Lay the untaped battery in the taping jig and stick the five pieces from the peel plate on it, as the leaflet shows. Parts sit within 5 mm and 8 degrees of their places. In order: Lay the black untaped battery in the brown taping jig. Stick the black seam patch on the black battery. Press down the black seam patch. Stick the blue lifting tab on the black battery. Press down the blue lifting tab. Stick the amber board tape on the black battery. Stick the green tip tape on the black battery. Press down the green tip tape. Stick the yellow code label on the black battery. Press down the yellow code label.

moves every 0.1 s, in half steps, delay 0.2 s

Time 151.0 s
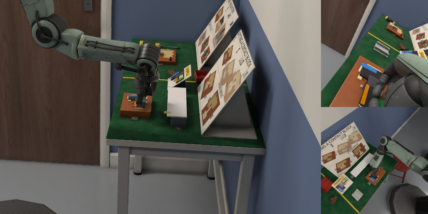C525 R491704693490599503513498599000t522543628i525566630m508553588r487548578e415635679

R500502500
hold
hold
R501502498500500506500
R502506499498500514500
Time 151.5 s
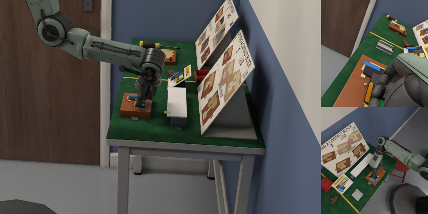C525 R491706693482598503513500599000t522543628i525566630m508553588r487548578e420633678

R504506499497500518500
R502506501497500518500
R501502496496500511500t500499500i499502500
R498498493499500504500t500495500i499507500m500500501r500500501
R499498491t500493500i499510500m500500502r500500502
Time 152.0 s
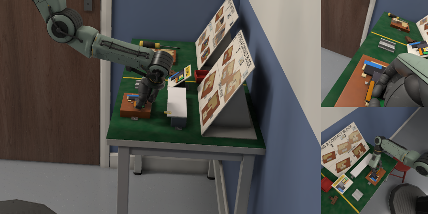C525 R490708693469595500513504599000t522543628i525566630m508553588r487548578e427629677

R499500491i499509500
R500500494i499507500
R499500496i499505501
hold
hold
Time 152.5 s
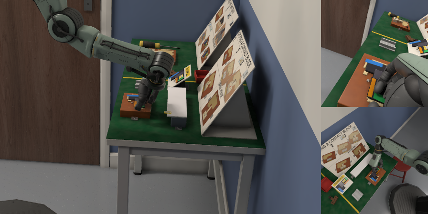C525 R490708691469595500513504599009t522536628i523577630m508553589r487548580e428629676

hold
R501498498501500498500i500499500
hold
R498500499501500498500i500498500
R499502502501500498500
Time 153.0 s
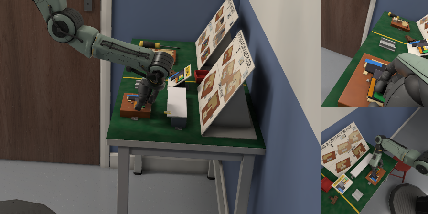C525 R490707690469595501513504599010t522536628i523579631m508553589r487548580e428629676

R499502502502500499500i500498500
R499500502504500499500i500498500
R499500502506500500500i500498500
R499500502506500500500
R501500502504500499500
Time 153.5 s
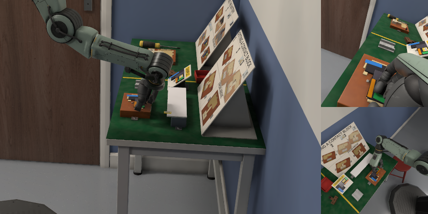C525 R490708691471596503513501599009t522536628i523577631m508553589r487548580e427629676

hold
hold
hold
R499500502
R499500504i500500499
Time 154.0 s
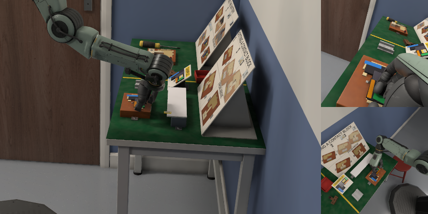C525 R490708691471596505513498599009t522536628i523576631m508553589r487548580e428629676

R499500504i500501499
R499500504
hold
hold
hold
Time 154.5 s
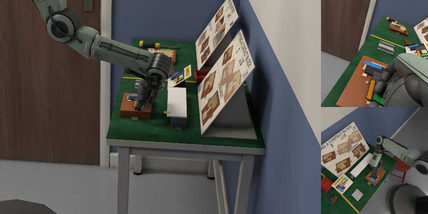C525 R490708692471596505513498599009t522536628i524576630m508553589r487548580e428629676

R501500502
R501500504
hold
hold
hold
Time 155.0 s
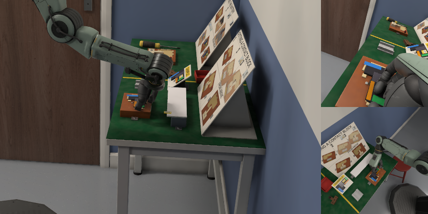C525 R490708693471596505513498599009t522536628i523577630m508553589r487548580e428629676

R502490494495496494500
R505480489486492490500
R509484486482488484500
R509494484479486481500
R509506486482490484500
R507512490486494490500
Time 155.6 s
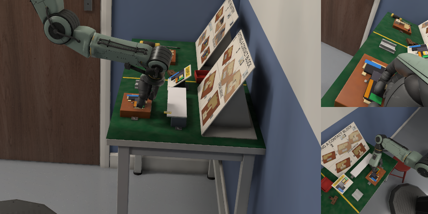C525 R492705690478598496507506600009t522536628i523577630m508553589r487548580e424631678

R502516494493496496500
R501514498
hold
Ri499501502
R500502500
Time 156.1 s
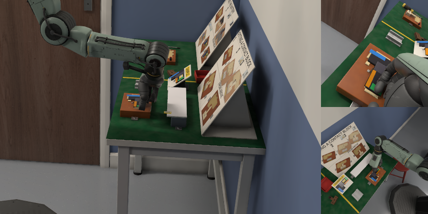C525 R493708687487598485502515599009t522536628i524576629m508553589r487548580e422632680

R500500500
R500500500
R500498500i499501502
R500496500
R500496500
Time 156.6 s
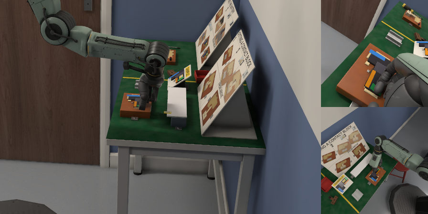C525 R493707687487598485502515599009t522536628i524576630m508553589r487548580e422632680

R498496499i500501500
Ri500500499
R500500500
hold
R502496501501500498500
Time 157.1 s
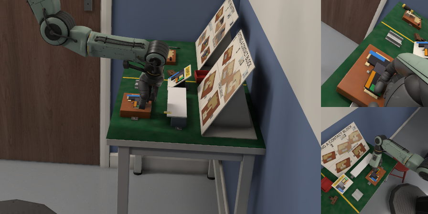C525 R493706687487598485502515599010t522536628i523577631m508553589r487548580e421633680

R501484498504500487500
R504468493508502475500t500498500i500502499
R523462480510504468500
R545466468513504464500t500498500
R560482462513504473500i500501500
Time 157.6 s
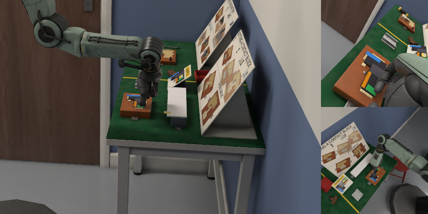C525 R495702686500599489505511599011t522535628i523578630m508553589r487548580e416635680

R564498461510504486500
R561510466509502499500
R547516475508502507500
R532518483509504513500
R520518489505502518500
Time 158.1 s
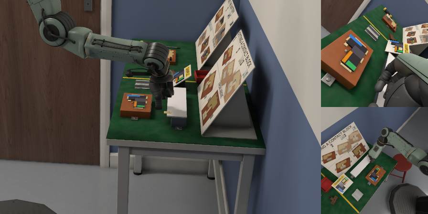C525 R511700677514599499509499600013t522534628i523579630m508553589r487548580e422631673

R510510495502500513500
R502502499
hold
R498500501
hold
